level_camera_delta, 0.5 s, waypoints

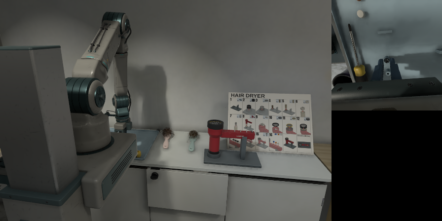R -225 519 1089, -1 100 0, 18 0 98, 14. Base. Camera 557, -1 31 95, 100 2 0

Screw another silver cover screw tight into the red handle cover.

R500506500500500500500 B500500500
